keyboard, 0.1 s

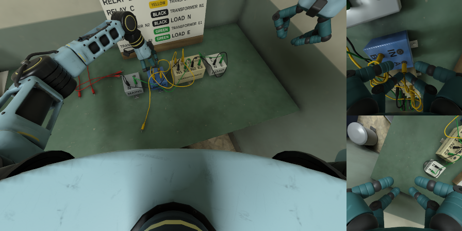R 333 269 347, 0 100 0, -73 0 68, 33, tips 19 -24 109, 19 24 109, -19 17 131, -19 -17 131. L -95 508 476, 35 94 1, -3 0 100, 32, tips 19 24 109, 19 -24 109, -19 -8 129, -19 9 129. Base. Head 0 68. Camera 593, 0 93 38, 100 0 0

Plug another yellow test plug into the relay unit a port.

L> f3 s1 x1
